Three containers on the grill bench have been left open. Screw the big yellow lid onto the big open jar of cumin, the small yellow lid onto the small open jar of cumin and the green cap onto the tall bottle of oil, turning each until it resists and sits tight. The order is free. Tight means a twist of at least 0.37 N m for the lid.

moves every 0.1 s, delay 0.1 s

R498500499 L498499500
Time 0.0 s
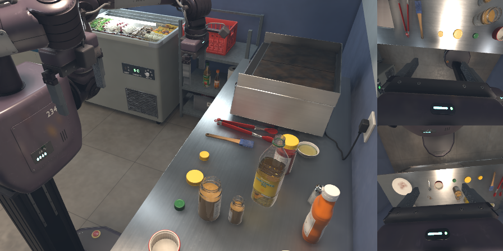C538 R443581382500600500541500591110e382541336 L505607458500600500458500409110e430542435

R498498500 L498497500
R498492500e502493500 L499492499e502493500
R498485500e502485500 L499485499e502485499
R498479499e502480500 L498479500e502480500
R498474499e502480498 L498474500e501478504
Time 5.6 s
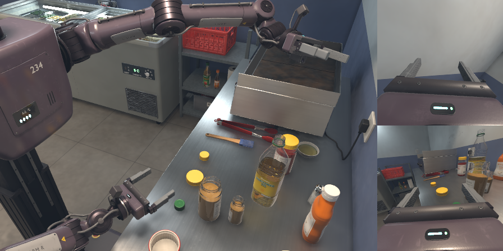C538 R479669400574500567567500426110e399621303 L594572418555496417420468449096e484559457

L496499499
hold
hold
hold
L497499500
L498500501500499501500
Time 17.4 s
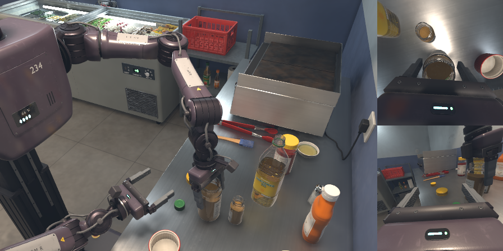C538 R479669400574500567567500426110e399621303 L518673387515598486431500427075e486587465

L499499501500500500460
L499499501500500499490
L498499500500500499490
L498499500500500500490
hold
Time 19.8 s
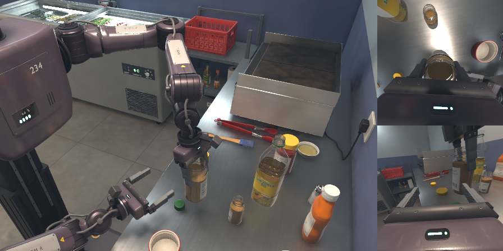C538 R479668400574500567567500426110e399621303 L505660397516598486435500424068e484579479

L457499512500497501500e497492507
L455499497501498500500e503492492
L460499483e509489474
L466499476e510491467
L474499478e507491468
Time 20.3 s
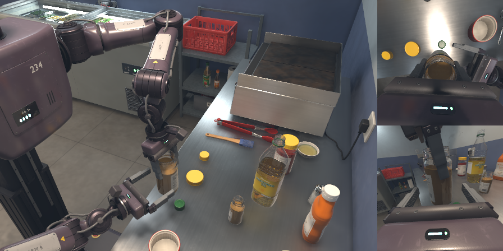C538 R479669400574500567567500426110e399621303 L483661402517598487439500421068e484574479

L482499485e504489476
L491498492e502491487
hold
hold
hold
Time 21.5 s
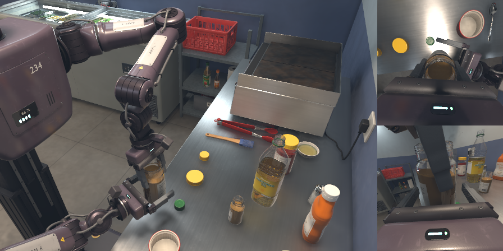C538 R479669400574500567567500426110e399621303 L475661394516598487438500421068e485570469

R499499500500500500460
R499499501500500500460
R499499500500500500460
R499499500500500500460
R499499500500500500460
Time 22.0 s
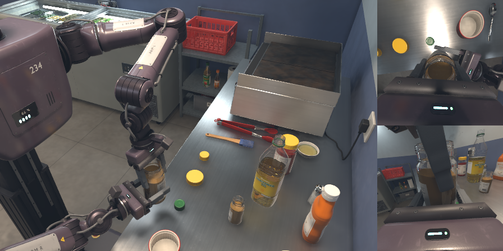C538 R479669400574500567567500426070e399621303 L475660394517598487438500421068e485570469

R499499499500500500460 L498500501
R499499499500500500490
R499499500500500500490
R500499500500500500490
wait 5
L498500501500500500528
hold
hold
hold
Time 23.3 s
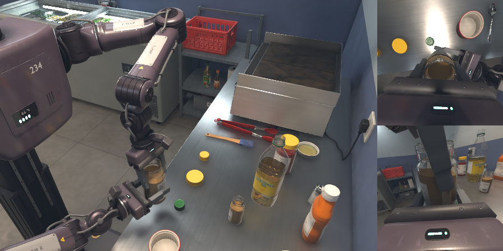C538 R479669400574500567567500426068e399621303 L475661394517598487439500421068e485570469

hold
hold
R498499500 L499492500
L498480501
L498466502e494472504
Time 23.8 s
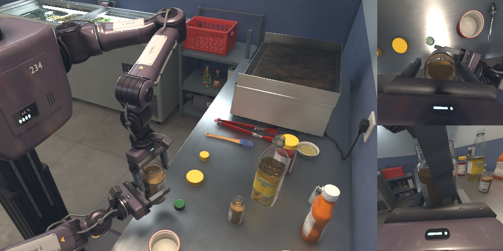C538 R479669400574500567567500426068e399621303 L475660394516598487438500421096e485570469

L498453504e488454507
L505449511501501501493e482453516
L518453520502502502500e477460526
L531464529503502503500e478474532
L539477535503502504500e484492531
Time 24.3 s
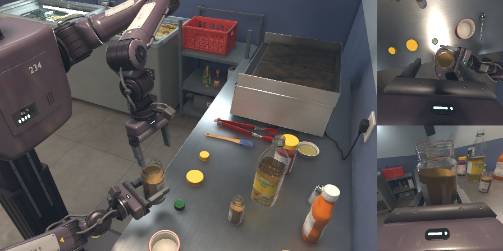C538 R478669399574500567567500426068e399621303 L478636399515598488437501422095e478549478

L540496535503503504500e492506524
L537517533504503503500e499513514
L528535526504503503500e505516504
L518547517503503503500e511522497
L511554512503503503500
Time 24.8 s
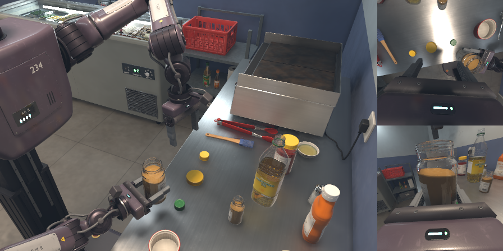C538 R479669400574500567567500426068e399621303 L500642417506600494433500426089e475554490

L510557511503503503500
L510556510503502502500
L509554510503502502500e512529489
L506547508502502502500
L503535504
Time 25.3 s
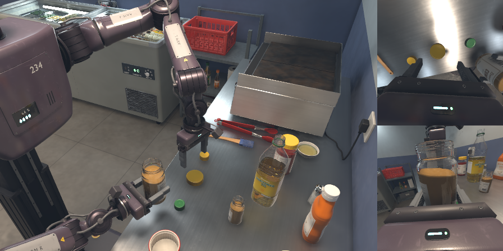C538 R479669400574500567567500426068e399621303 L506670423501600499429500429089e481566485

L501521501
L499508500
hold
hold
hold
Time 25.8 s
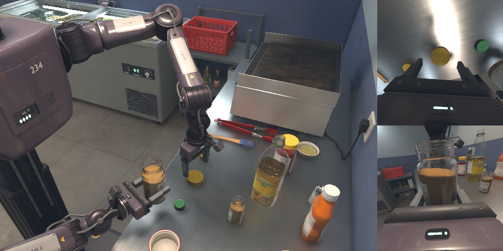C538 R479669400574500567567500426068e399621303 L507681424500600500429500430089e482572483

L499507500
R499499500 L499516500e503515495
L499522500e503520494
L498525500
L498522500
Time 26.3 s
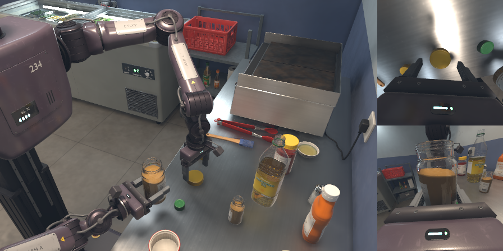C538 R479669400574500567567500426068e399621303 L507689424500600500429500430089e483578481

L499515500
L499507499
hold
hold
L499499500500500500495
hold
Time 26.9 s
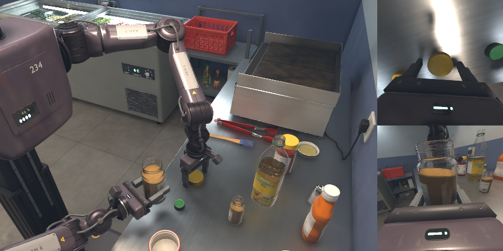C538 R479669400574500567567500426068e399621303 L507694424500600500429500430089e484581480

hold
L498499500
hold
L499499500500500500495
L499499500
L498499500500500500495
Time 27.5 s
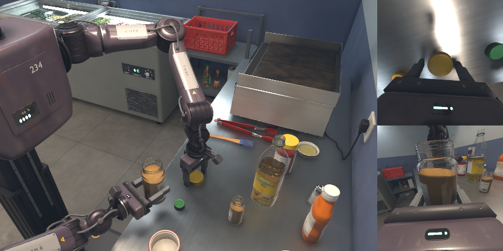C538 R479669400574500567567500426068e399621303 L507694424500600500429500430079e484581480

hold
L499499500500500500495
hold
L499499500500500500495
hold
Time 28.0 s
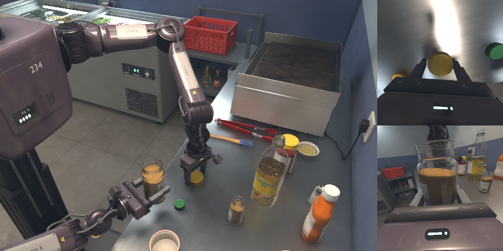C538 R479669400574500567567500426068e399621303 L507694424500600500429499430069e484581480

L498499500500500499495
hold
L499499500500500500495
hold
hold
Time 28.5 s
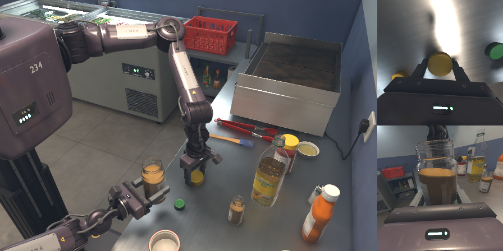C538 R479669400574500567567500426068e399621303 L507694424500600500429500430063e484581480

hold
L498486499
L498472499
L498458499500501499500
L497448498
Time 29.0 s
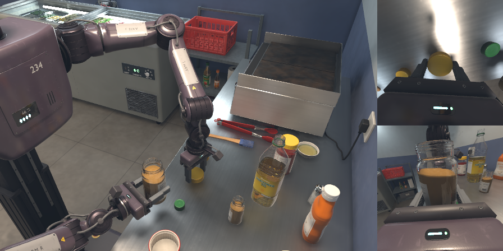C538 R479669400574500567567500426068e399621303 L507686424500600499429500430063e482576484

L496443497499501499500
L496442496499501499500
L496442496499501498500e492476509
L496442496499501498500e491469505
L495442497499501499500e489463502
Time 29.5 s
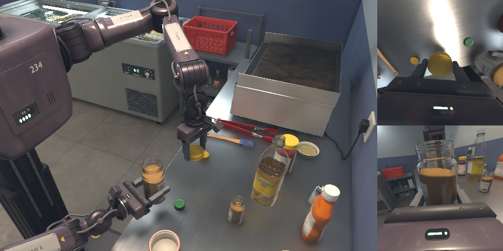C538 R479669400574500567567500426068e399621303 L506658422503600497427500431063e478566490

L493443495499501499500e488462499
L486450488499502499500e489467496
L477459480498502498500e491471491
L466476471e496476485
L458492465498501499500e502484478
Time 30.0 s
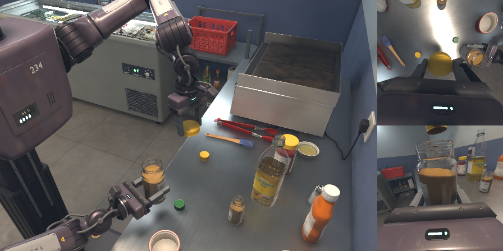C538 R479669400574500567567500426068e399621303 L498629416507600494426501433063e471545488

L455501462498501499500e507491474
L457505463498501499500e509494471
L464518470498502499500e511501471
L474530479498502499500e515512476
L485530488
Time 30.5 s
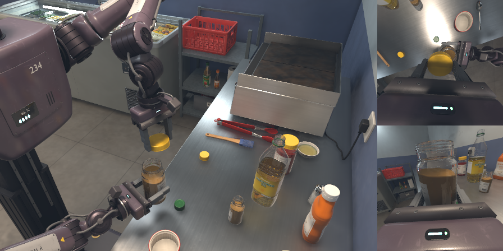C538 R479669400574500567567500426068e399621303 L477632399509599491424501435063e474542476

L493522495498500500500
L497511499
L498503501
hold
hold
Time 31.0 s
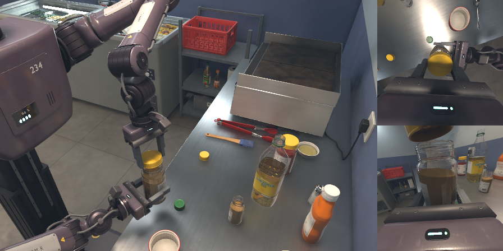C538 R479669400574500567567500426068e399621303 L473642396509599489424500435063e478547472

L500503500
L500506499
L499506500
L499504500
L500502499
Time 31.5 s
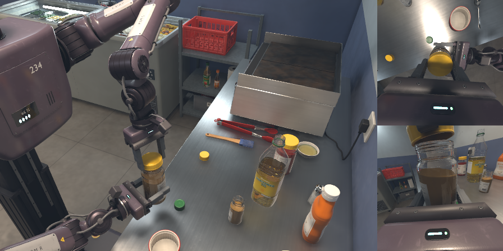C538 R479669400574500567567500426068e399621303 L474644395509599489424500435063e479548471

L501501498501500500500
L501501498503500502500
L500501499505500504500
L500502500507500505500
L499503500507500505500
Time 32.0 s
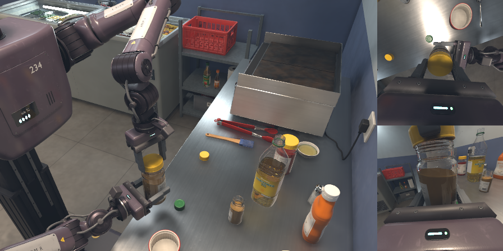C538 R479669399574500567567501426068e399621303 L474645395504600495423499436063e480549466

L499503500
L498503501501499500500
hold
hold
hold
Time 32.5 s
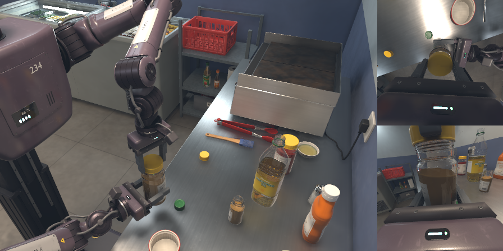C538 R479669399574500567567501426068e399621303 L474646395499600499424499435063e480549464

hold
L499496500502500498500
L499491500504500496500
L498490500506500493500
L497492499507500491500
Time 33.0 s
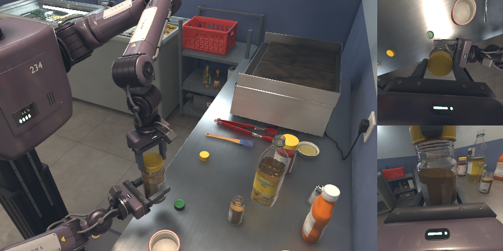C538 R479668400574500567567500426068e399621303 L474643395503600503424505435063e479546460

L497496499505500494500
hold
hold
hold
hold
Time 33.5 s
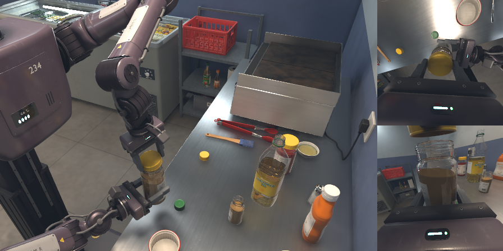C538 R479669399574500567567500426068e399621303 L473642394511599509425514436063e478544455

hold
hold
L498499501
hold
hold
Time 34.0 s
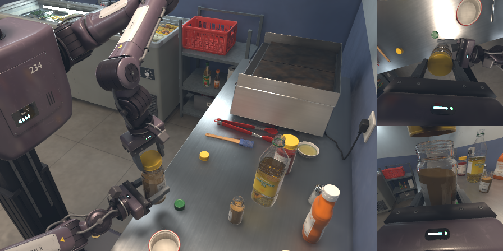C538 R479669400574500567567500426068e399621303 L473642395510599509425514436063e478544455

L499503500e499499496
L499507499
L499506499
L499504501
L501502502
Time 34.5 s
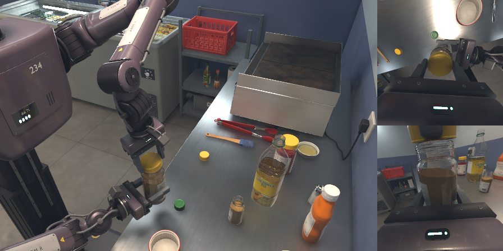C538 R479669400574500567567500426068e399621303 L473644394510599509425514436063e478545454

L502501503
L501501502497500502500
R499499501500500499500 L500501502495500505500
R498499501 L499501502494500506500
L499502501495500506500
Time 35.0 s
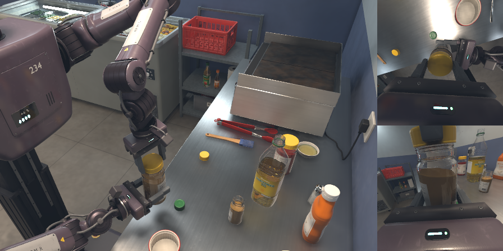C538 R479669400574501567567500426068e399621303 L474645395505600504424506435063e480547461

R498499500 L499502500497500504500
L498502500
hold
hold
L499499500
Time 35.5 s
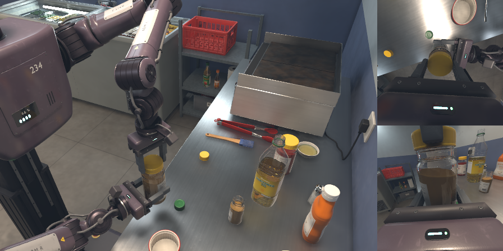C538 R479669400574500567567500426068e399621303 L474647395500600500424500435063e480549463

hold
hold
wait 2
L500499500
hold
hold
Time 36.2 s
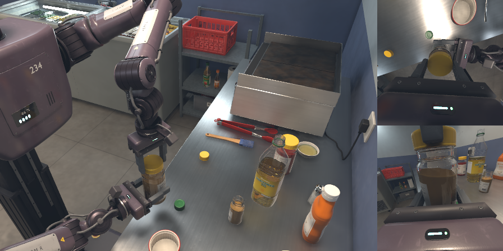C538 R479669400574501567567500426068e399621303 L474646395500600500424500435063e480549463

hold
L499503500
L499506500500503500500
L499505501500514500500
L499501501500527499500e498495496
L499500501500540499500
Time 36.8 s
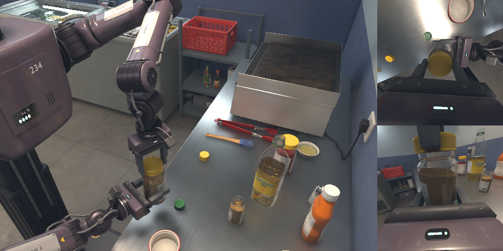C538 R479669400574501567567500426068e399621303 L474648395499600500412499452063e480549463

L499500501500549499500e496491494
L499501501500553499500
L500501501500553499500e495490494
L500501501500553499500
L500500501500553499500
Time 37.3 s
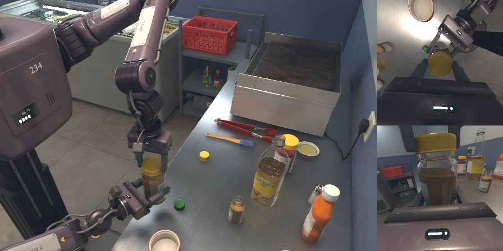C538 R479669400575501567567500425068e399621303 L474648395499600500407499536063e478545461

L500500501499554499500e494489493
L500500501499553499500
L500500501499553499500
L500501501499553499500e500500497
L500501500499553499500
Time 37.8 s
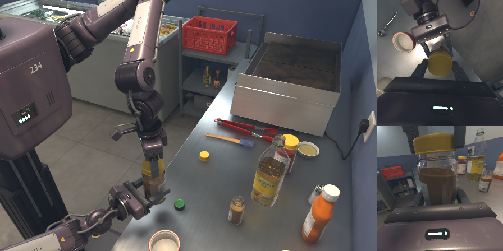C538 R479669399575501567567500425068e399620303 L474648395499600500490500599063e475539459

L501501500499554499500e500501498
L500500500499554499500e501502499
L500500500499553499500
L500500500499553499500e502503500
L500500500499553499500
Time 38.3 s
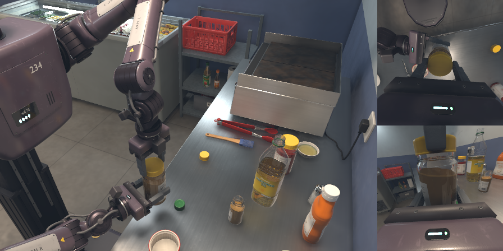C538 R479669399575501567567501425068e399621303 L474649395499600501572500570063e475539458

L500501500499553500500e502504500
L500500500499554500500
L500500499499554500500e500499498
L500500499499553500500e502503499
L499501499499553500500
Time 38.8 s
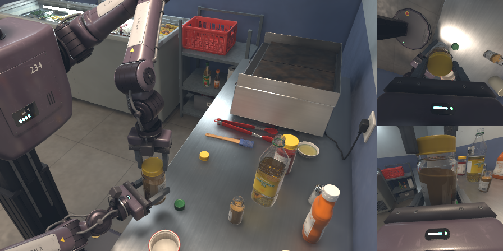C538 R479669399575501567567501425068e399621303 L474649395499600500597501477063e475539459

L499500500499553500500e502504499
L499500500500554500500
L499501500500553500500
L499500500500547500500
L499500500499538499500
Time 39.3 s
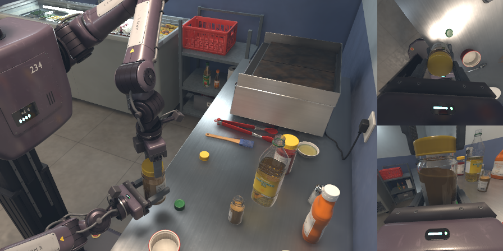C538 R479669399577500564564501423067e399622303 L474649395499600500532500405064e474538458

L498501500500524499500
L498500500500511500500
L499500500
hold
R498498502499497499533
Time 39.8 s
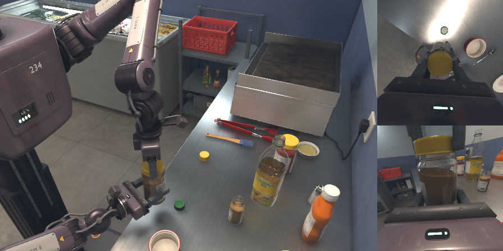C538 R479669399576500565565501424067e399621303 L474649395500600500514500401063e474537458

hold
hold
hold
hold
hold
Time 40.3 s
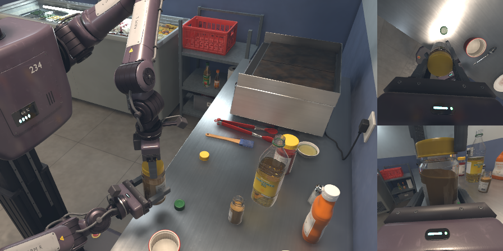C538 R479668400575500566566500425091e399621303 L474649395500600500511500401063e474537457

hold
R499500500500499500500
R499500500 L500499502
L507498508
L516497516
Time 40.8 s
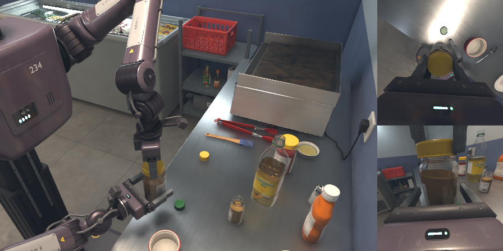C538 R479669400574500567567500426100e399621303 L475649395500600500511500401063e474537458

L525497525e502507525
L531498530500498500500e505514530
L530500525500492500500e507519525
L526501516500486499500e507517515
L521501508501483499500e506512505
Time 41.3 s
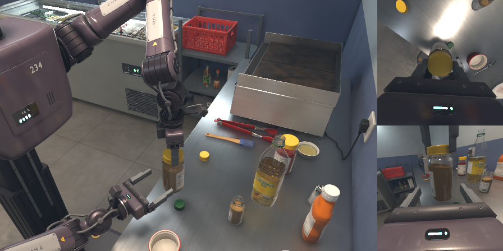C538 R479669400574500567567500426100e399621303 L490649408499600500519500402063e475542471

L517501503501482500500e506512502
L515502502500482500500e507515502
L515501502500482499500e506513501
L516501503500482499500e504508498
L516502504500483500500
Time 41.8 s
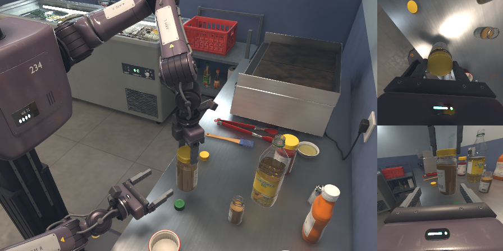C538 R479669400574500567567500426100e399620303 L500650410500600500551500414063e479549474

L515501503500483500500
L515501502500482500500
L516501502500482499500e505510497
L516501503500483499500e506514499
L515502503500483500500
